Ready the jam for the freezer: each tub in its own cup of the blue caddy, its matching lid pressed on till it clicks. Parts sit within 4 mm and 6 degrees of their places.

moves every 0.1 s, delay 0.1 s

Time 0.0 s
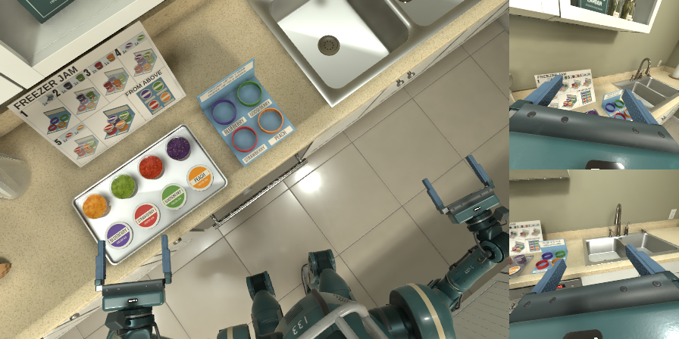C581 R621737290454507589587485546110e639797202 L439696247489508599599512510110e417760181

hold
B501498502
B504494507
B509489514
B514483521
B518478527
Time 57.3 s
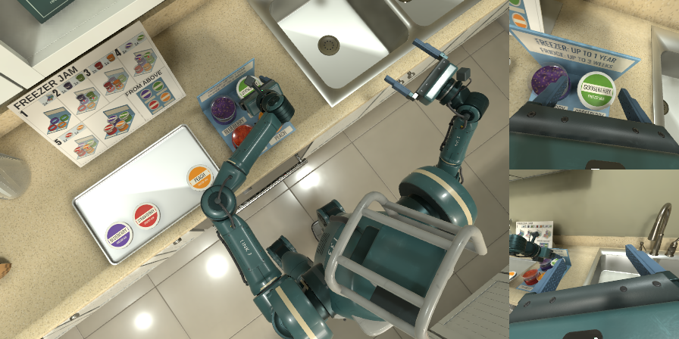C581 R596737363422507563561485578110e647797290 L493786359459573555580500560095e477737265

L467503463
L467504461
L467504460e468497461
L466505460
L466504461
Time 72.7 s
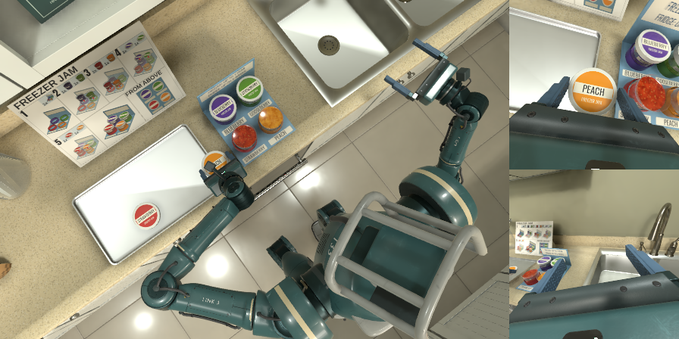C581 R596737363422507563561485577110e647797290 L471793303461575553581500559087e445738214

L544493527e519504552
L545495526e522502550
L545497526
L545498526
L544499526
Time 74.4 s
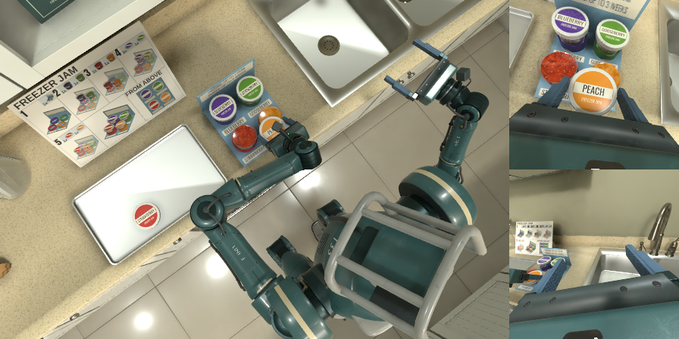C581 R596737363422507563561485578110e648797290 L513789329460575553580500560087e471742260

L498503528
L498505525
L498508515
L500510505
L500510501
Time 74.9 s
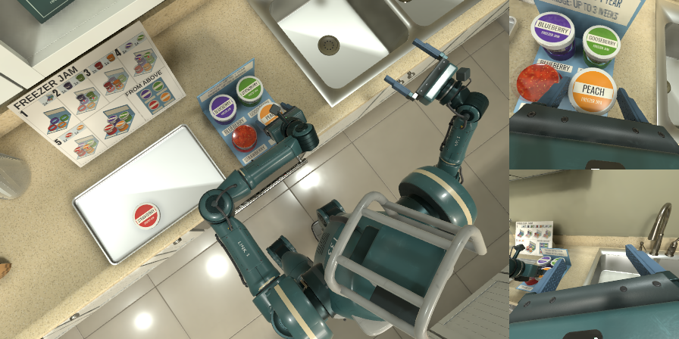C581 R596737363422507563561485577110e648797290 L512793341460575553580500560087e476743264

L500508500
L500505500
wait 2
L500505500
L500508500
L500511500
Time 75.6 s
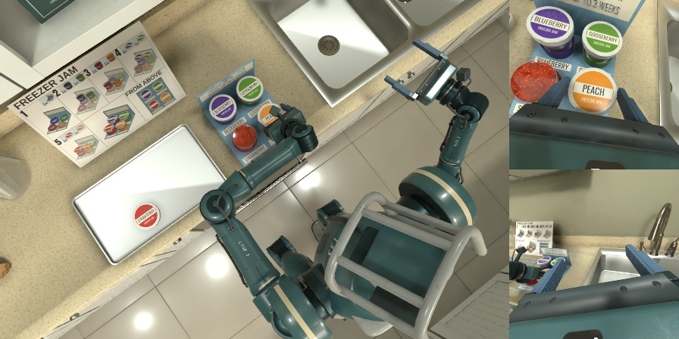C581 R596737363422507563561485578110e647797290 L512795341460575553580500560087e477745264

L500513500
L500515500
L500515500
hold
hold
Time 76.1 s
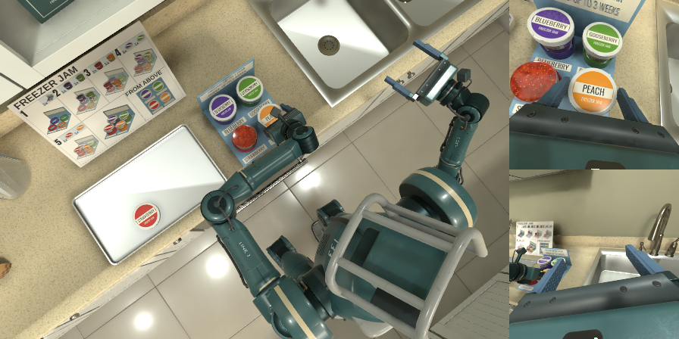C581 R596737362422507563561485577110e647797290 L512795341459573555580500560087e477745264

L500508500e500499500
L500501500497501498510e499496500
L500500500498500499508
hold
hold
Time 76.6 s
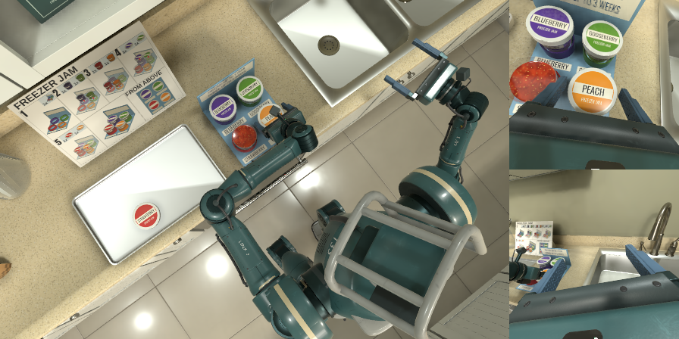C581 R596737363422507563561485578110e647797290 L512795341460575553580500560095e477745264

hold
hold
L501487497
L501476494
L496476489
L487483484
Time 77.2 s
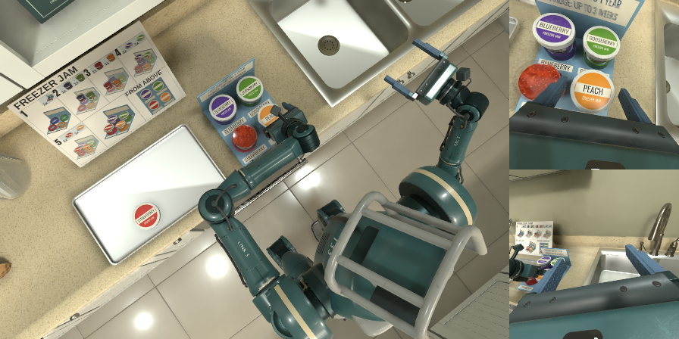C581 R596737363422507563561485578110e647797290 L512790340460575553580500560095e476742264

L476492477
L466500471
L461504467e464498462
L459505466e466497458
L459505466e469497455
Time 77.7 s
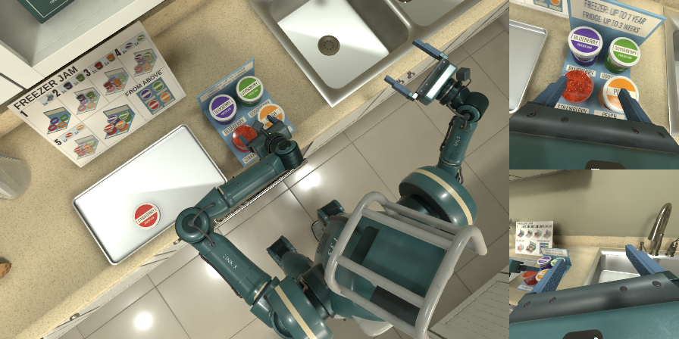C581 R596737363422507563561485578110e647797290 L498786326460575553580500560095e461739250

L460506466e472498452
L459505467e476497450
L459504467
L459504466
L460505466
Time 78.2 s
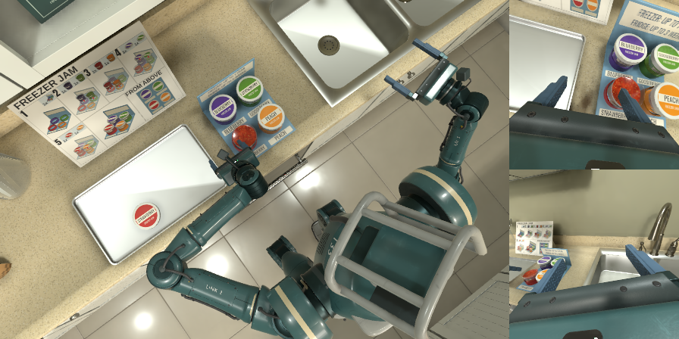C581 R596737363422507563561485578110e647797290 L475788307460575553580500560095e447738223

L459505466
L459505466500501500500e498492442
L459504466
L459504466
L459505466
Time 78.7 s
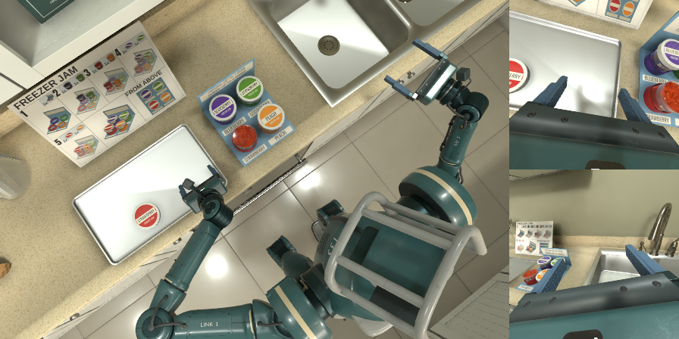C581 R596737363422507563561485578110e647797290 L453791288461575554581500559095e444735191

L459504466
L459504466
L459504466
L460504467
L463504469
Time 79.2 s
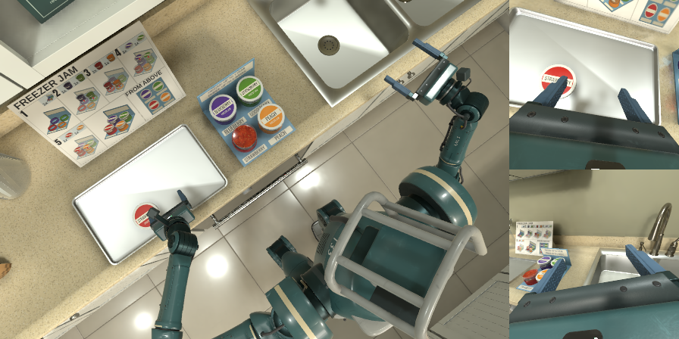C581 R596737363422507563561485578110e647797290 L430793269461575553581500559095e452733167

L472503476
L481502484
L491501492
L497500498
hold
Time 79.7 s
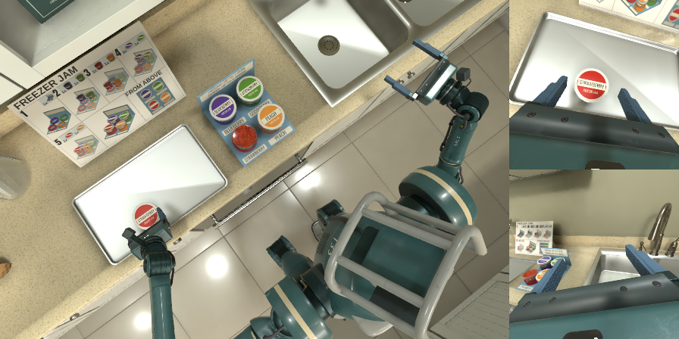C581 R596737363422507563561485578110e647797290 L417795257461575553581501559095e457732158

hold
hold
L497512505
L494523509500499500500
L493526509
L494522508
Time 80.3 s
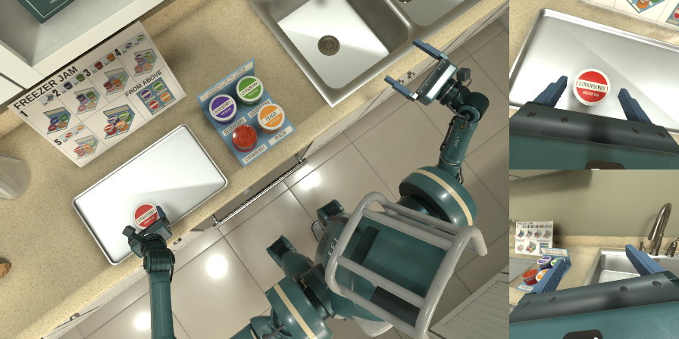C581 R596737363422507563561485578110e647797290 L415800259460575553580501559095e455733162

L496517506
L497514504
L498508502
L499503501
hold
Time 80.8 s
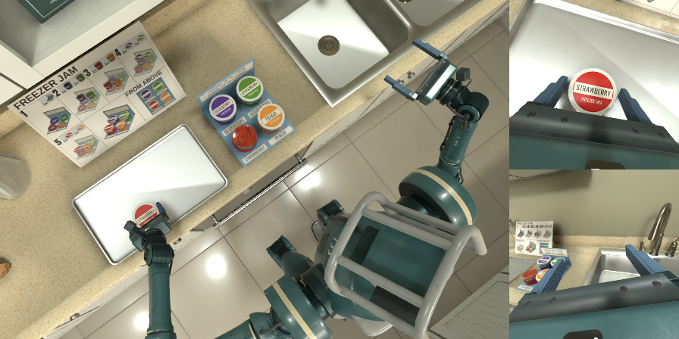C581 R596737363422507563561485578110e647797290 L413809262460575553580501560095e452735167

hold
L500500500500500500483
hold
hold
hold
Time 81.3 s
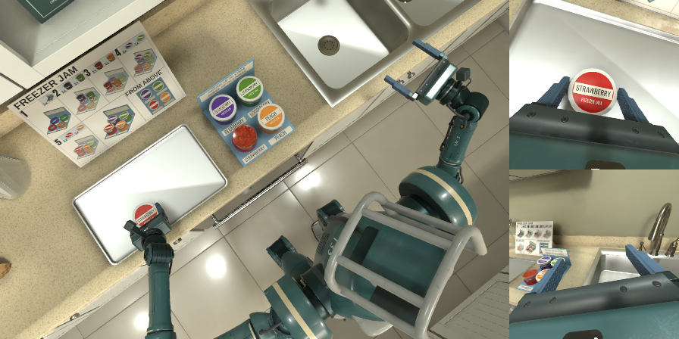C581 R596737363422507563561485578110e647797290 L413809262460575553580501560087e452735167

hold
hold
L502487501
L504475502
L512475507
L521481514e497496504
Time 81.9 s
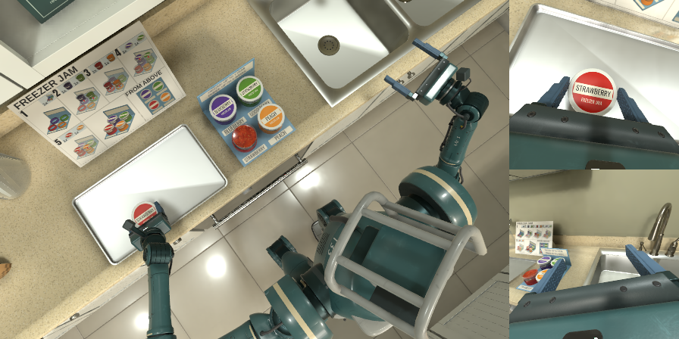C581 R596737363422507563561485578110e647797290 L414802263460575553580501560087e452734166

L532487522e493497512
L541492526
L545495528
L545496528
L545495529
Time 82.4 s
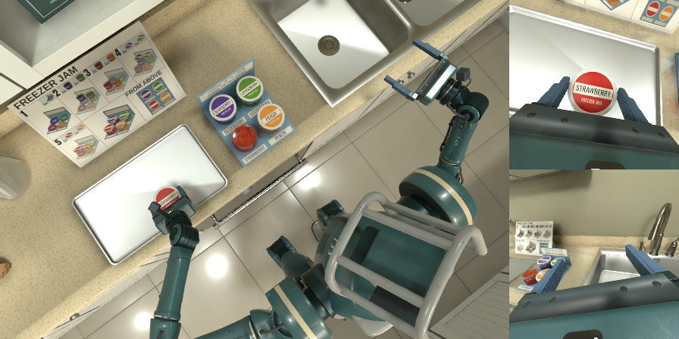C581 R596737363422507563561485577110e647797290 L435796276460575553580501560087e449734174

L545495529e490504542
L545495529
L545495528
L546495528
L545495528e502503555
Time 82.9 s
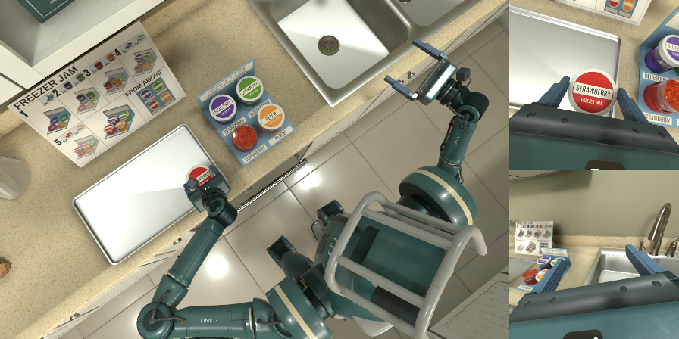C581 R596737363422507563561485577110e647797290 L460793292460575553580500560087e444738197

L545495529
L544495529
L544495527
L541495525
L532496520e516501537
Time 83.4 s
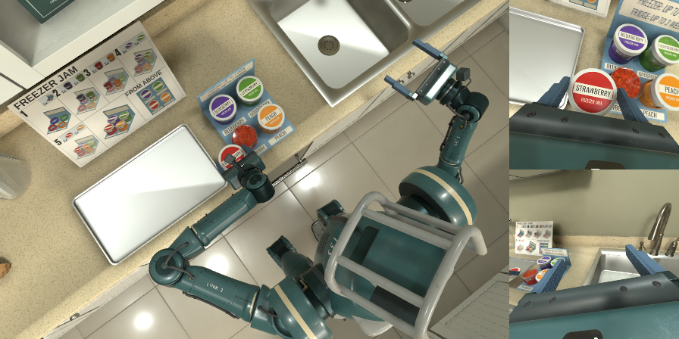C581 R596737363423507563561485577110e647797290 L484790308460575553580500560087e449741227

L521498513e511499523
L510499506
L503500502500501499500
hold
L500500500500500500500
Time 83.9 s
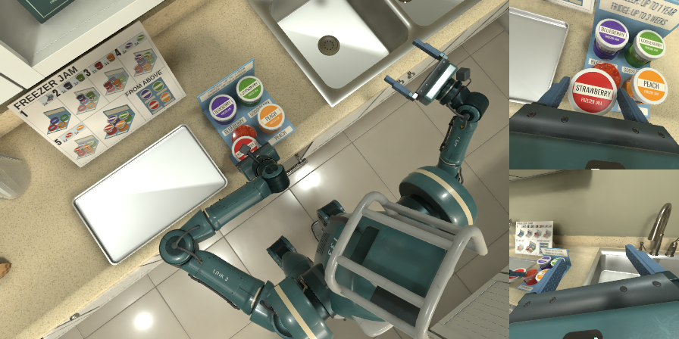C581 R596737363422507563561485578110e647797289 L492790313461575553581500559087e454741239

hold
L500500500
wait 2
L498500513
L497501525
L497503528
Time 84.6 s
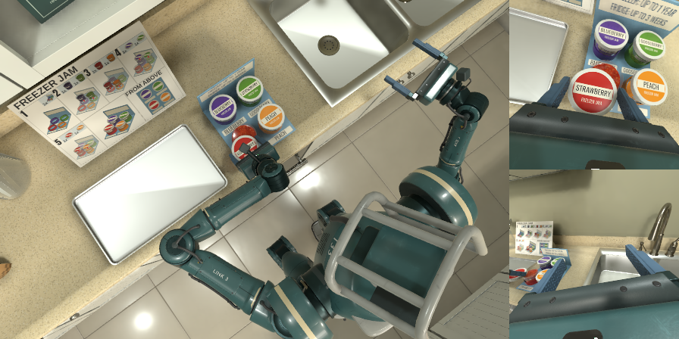C581 R596737363422507563561485578110e647797289 L492790315461575553580500560087e454741240

L497504525500500500500
L498507515
L500510506
L500510501
L500508500
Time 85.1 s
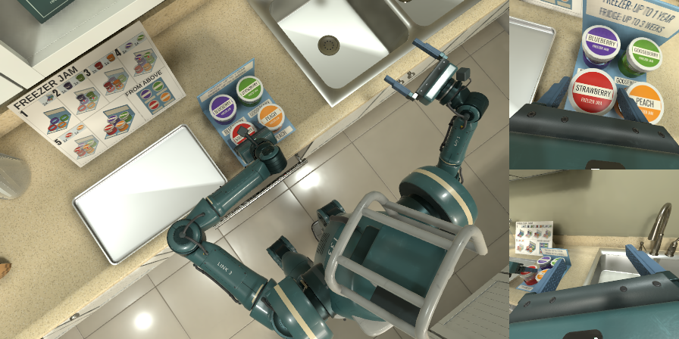C581 R596737363422507563561485578110e647797289 L490793326461575553580500560087e458743245

L501505499
hold
L500502500
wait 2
L500504500
L500507500
L500509500
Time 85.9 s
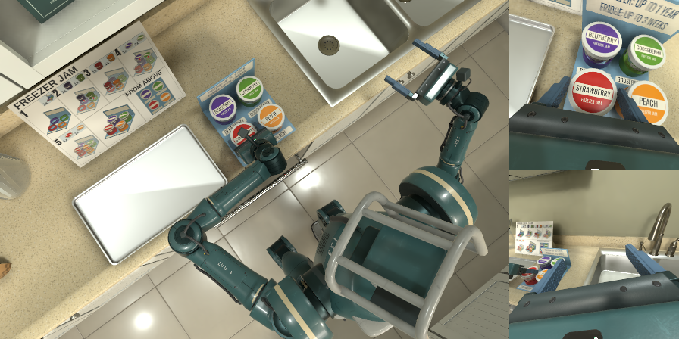C581 R596737363422507563561485578110e647797289 L490795326460575553580500560087e458744245

L500511500
L500513500
L500514500
hold
hold
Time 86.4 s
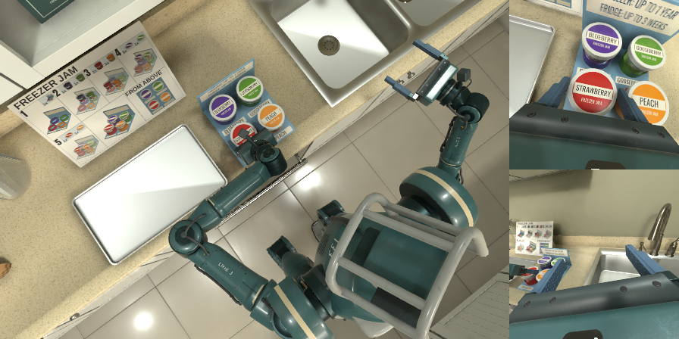C581 R596737363422507563561485577110e647797289 L490795326459574554580500560087e458745245

L500507500e500498501
L500501500498500499510
L501499500498500499508
L500497500
hold
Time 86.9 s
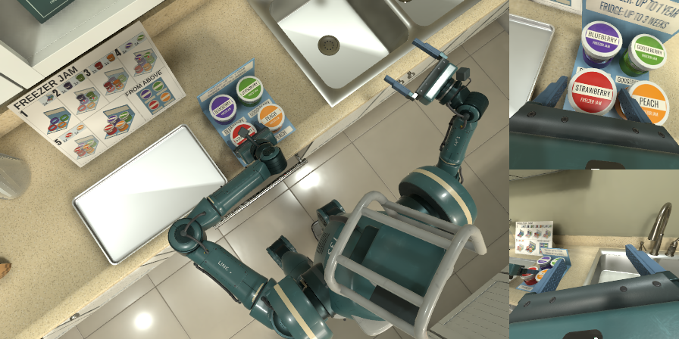C581 R596737363422507563561485578110e647797290 L491795326460575553580501560095e458744245

L500500500
hold
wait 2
L502489498
L504476495500500500516
L508465493502500501500
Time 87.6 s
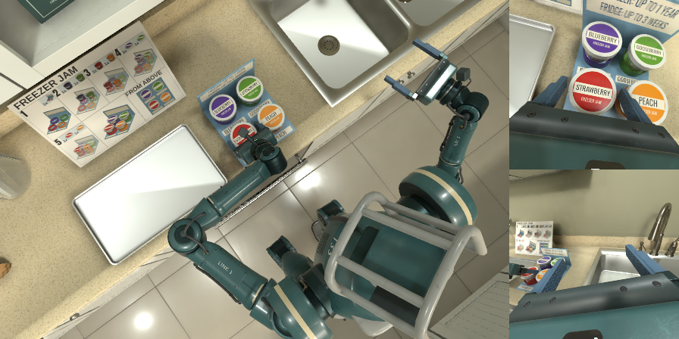C581 R596737363422507563561485578110e647797290 L491793325460575553580500560095e458743245

L513459492503500502500
L518457491505500504500
L522458491506500505500e507479512
Re500500500 L522460491507500505500e509475513
L520463492507500505500e509466511
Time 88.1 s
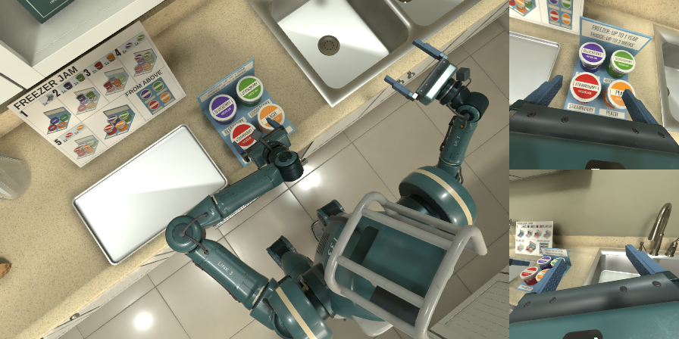C581 R596737363422507563561485578110e647797290 L499771321457569558580500559110e459733249

L515472494505500504500e511464509
L510483496503500502500e509471505
L504492499e504484501
L501497500e501495500
L500500500500500500500
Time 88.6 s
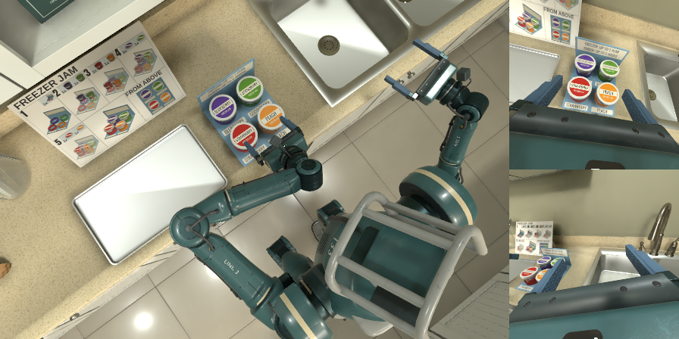C581 R596737363422507563561485577110e647797290 L506758318453561564581499559110e464718252

hold
hold
hold
hold
hold
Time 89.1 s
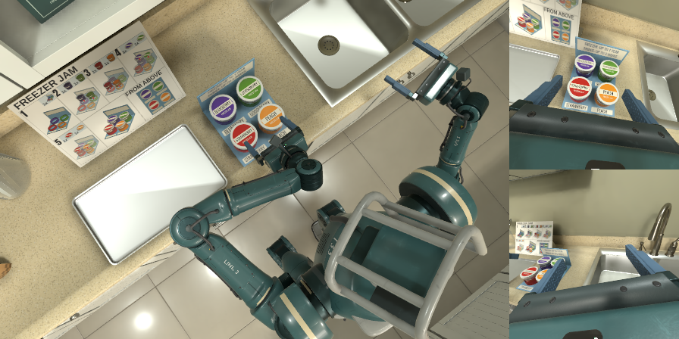C581 R596737363422507563561485578110e647797290 L506758318453561564581499559110e464718252

hold
hold
hold
hold
hold
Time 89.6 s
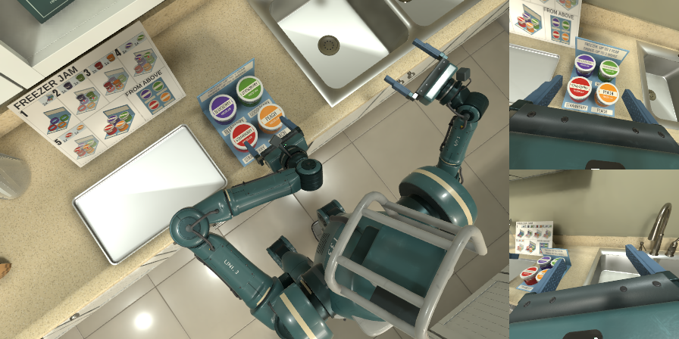C581 R596737363422507563561485578110e647797290 L506758318453561564581499559110e464718252

done
